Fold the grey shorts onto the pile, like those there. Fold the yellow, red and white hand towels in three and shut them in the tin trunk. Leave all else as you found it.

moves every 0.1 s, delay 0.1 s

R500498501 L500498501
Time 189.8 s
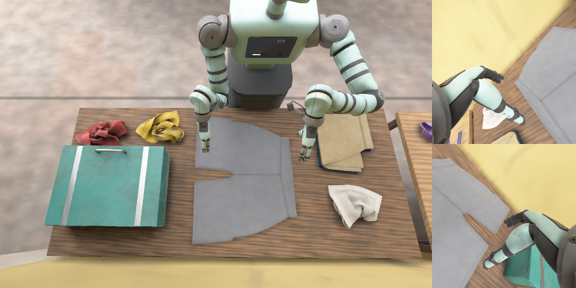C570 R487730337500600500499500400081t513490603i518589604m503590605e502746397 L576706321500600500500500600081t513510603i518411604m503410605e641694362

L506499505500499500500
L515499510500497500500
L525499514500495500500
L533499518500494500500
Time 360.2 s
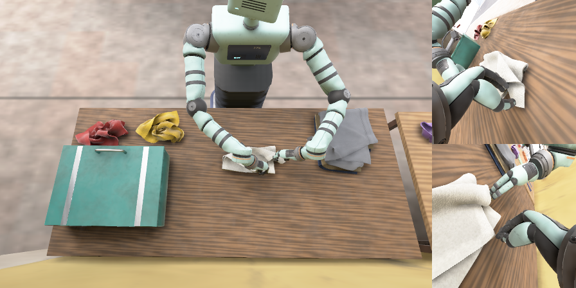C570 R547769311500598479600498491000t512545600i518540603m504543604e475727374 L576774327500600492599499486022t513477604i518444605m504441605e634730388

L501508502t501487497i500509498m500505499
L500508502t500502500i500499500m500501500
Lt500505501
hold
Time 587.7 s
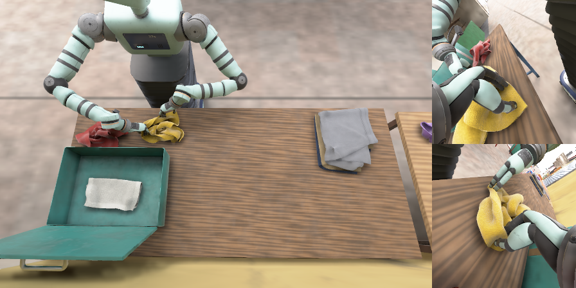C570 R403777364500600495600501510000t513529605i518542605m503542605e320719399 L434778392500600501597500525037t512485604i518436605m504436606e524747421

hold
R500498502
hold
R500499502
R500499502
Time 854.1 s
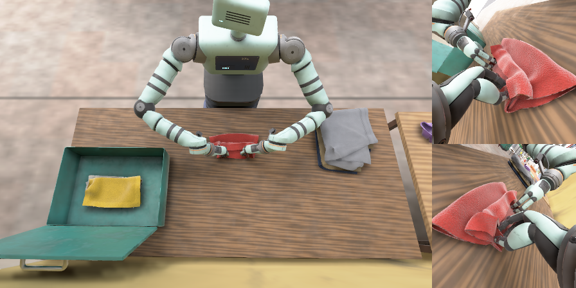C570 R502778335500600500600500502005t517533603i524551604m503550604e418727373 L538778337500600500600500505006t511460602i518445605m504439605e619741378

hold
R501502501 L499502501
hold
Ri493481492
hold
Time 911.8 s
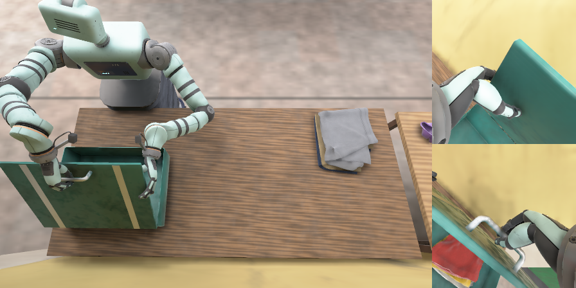C570 R381683285500600500500500400000t513533605i518545606m503545606e329665357 L427699282429507430430492571063t513499605i518423605m503422605e483738372

Rt502515493i499491495m500497497 Lt502498500
Rt504526486i498484491m501494496
Rt505530482i498481489m501492495
hold
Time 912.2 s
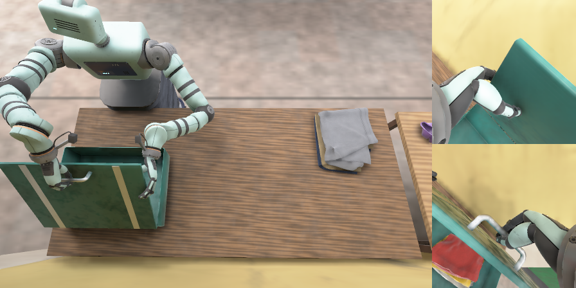C570 R381683285500600500500500400000t512538603i518543604m504542603e329665357 L427699281429507430430492571062t514497605i518423605m503422605e483738372

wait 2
Rm500494497 Lt500501500
Lt499501500
hold
Lt499501500
hold
L500498502
L505499502
L511500503
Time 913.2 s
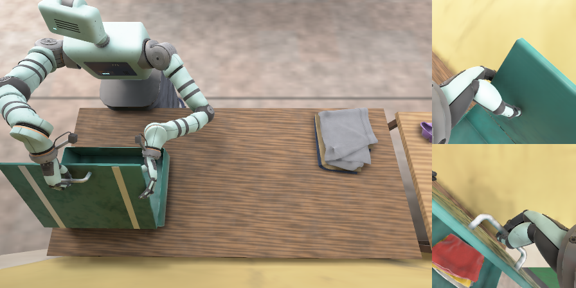C570 R381683285500600500499500400000t512539602i518543604m505541603e329665357 L428699282429507430430492571063t513498605i518423605m503422605e484737373

L517500504
L521499504
L523499504
L525499504
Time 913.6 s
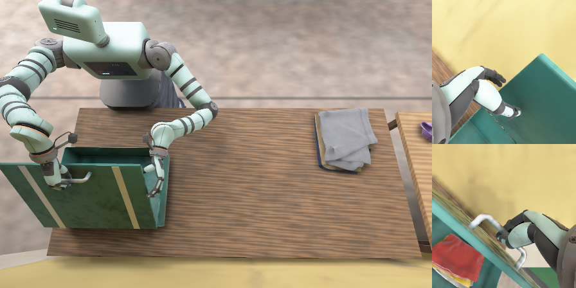C570 R381683285500600500499500400000t512539602i518543604m505541603e329665357 L436700282429507430430492571063t513498605i518423605m503422605e490737378

L525499504e516492514
Ri498482490 L525499503
L524499504
L521499504
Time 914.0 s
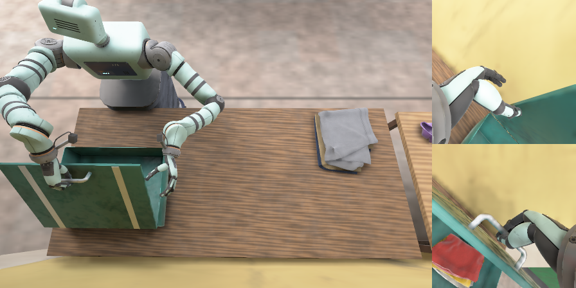C570 R381683285500600500499500400000t512540602i518543604m505541603e329665357 L448700283429507430430492571063t513498605i518423605m503422605e497734385

L517499505502499499500
L515499507504498499500
L513499510506497499500
L512499513507496499500
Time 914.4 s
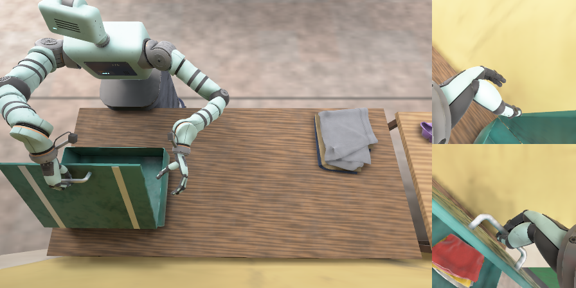C570 R381683285500600500499500400000t512540602i518543604m505541603e329665357 L456701285430511429428490569063t513498605i518423605m503422605e502730390

L511500516507496499500
L510501519507496498500
L510500522507496498500
L509501524508497499500e513482519
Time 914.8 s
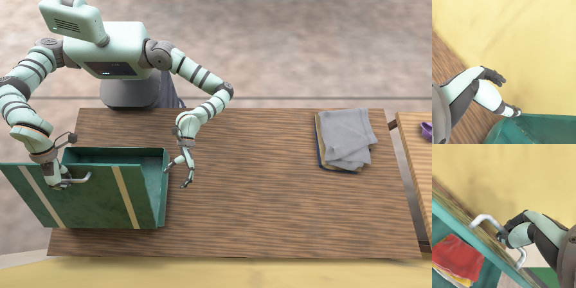C570 R381683285500600500499500400000t512540602i518543604m505541603e329665357 L462702292435520427424484563063t513498605i518423605m503422605e507724396

L508502527508497499500
L506502528507496498500
L504501528507496498500
L503501527506497499500
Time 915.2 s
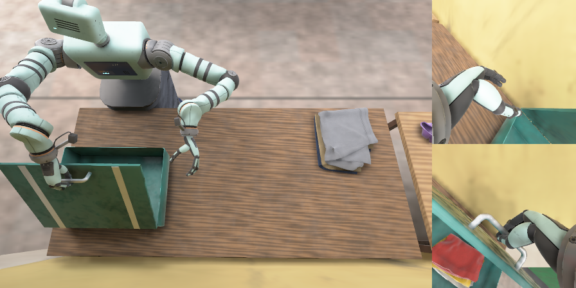C570 R381683285500600500499500400000t512540602i518543604m505541603e329665357 L466704304440529426420479557063t513498605i518423605m503422605e512717406

L501501523505498499500
L500501517504498499500
L499499509
Rt505526483 L499498504501500500500
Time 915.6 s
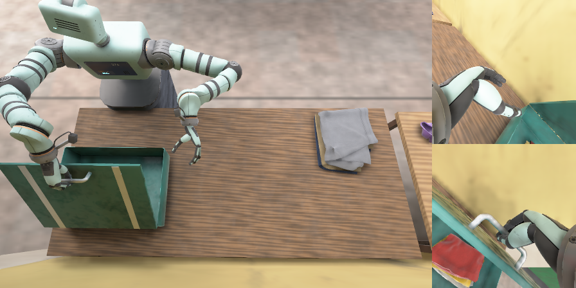C570 R381683285500600500499500400000t512540602i518543604m505541603e329665357 L467705312443535426418476552063t513498605i518423605m503422605e514713411

hold
hold
R498499505
R498501509t505525484
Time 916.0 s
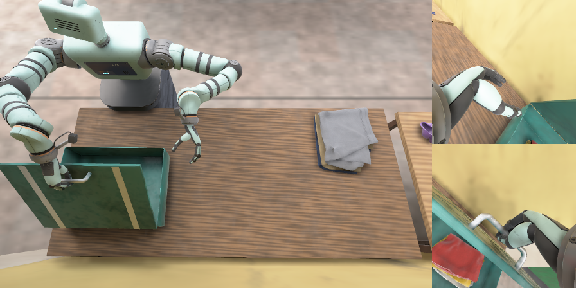C570 R381683285500600500499500400000t513540602i518544604m505541603e329665357 L467705312442535426418476552063t513498605i518423605m503422605e514713411

R498503512
R498505514
R499506514
R499506514
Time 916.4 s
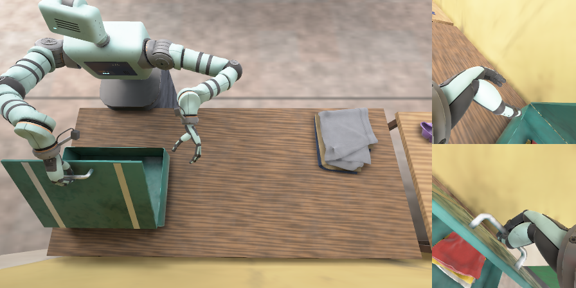C570 R381685289500600500499500400000t513540602i518544605m505541603e324665357 L467705312442535426418476552063t513498605i518423605m503422605e514713411

R498506514
R498506513
R499507513t505525484
R498507513
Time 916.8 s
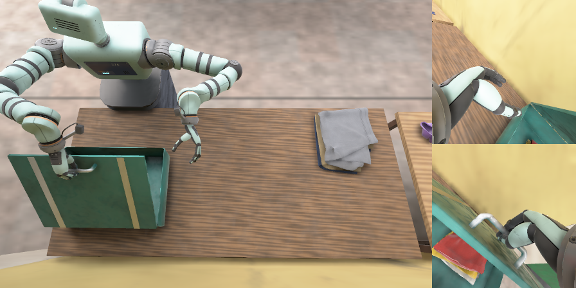C570 R381689295500600499499499400000t513541602i518544604m505541603e318664357 L467705312442535426418476552063t513498605i518423605m503422605e514713411

R498507513
R499507512
R499508512
R498508512
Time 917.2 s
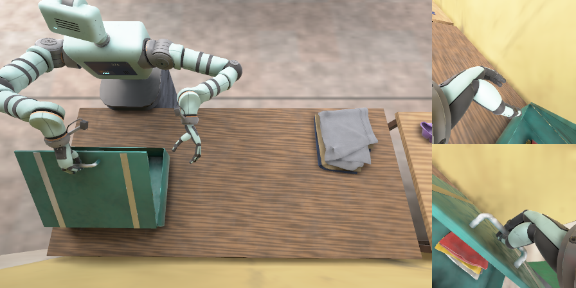C570 R381693301500600499499499400000t513541602i518544604m505541603e314665358 L467705312442535426418476552063t513498605i518423605m503422605e514713411

R498508511
R499509511
R498509511
R498509510
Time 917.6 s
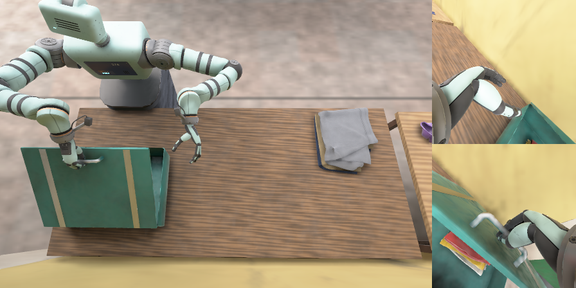C570 R381698306500600499500499400000t513541601i518544604m505541603e311665358 L467705313442535426418476552063t513498605i518423605m503422605e514713411

R499510510
R499510510
R498510509
R498510508
